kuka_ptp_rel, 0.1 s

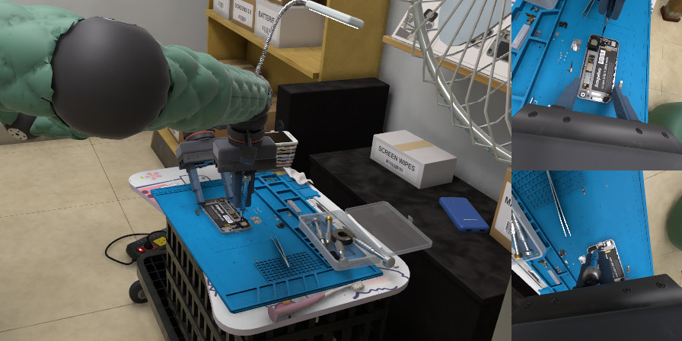R joints 86 25 -107 94 84 -72 150, 774 -3 73, 0 0 -100, -98 -18 0, 10. L joints 20 29 -28 107 61 -74 144, 729 104 24, 22 -64 -74, -94 -34 0, 57. Torso joints 436. Base. Camera 645 -1005 618, 14 89 -43, 99 -12 6

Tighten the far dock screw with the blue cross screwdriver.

R: GRIP(0.3)
L: GRIP(56.7)
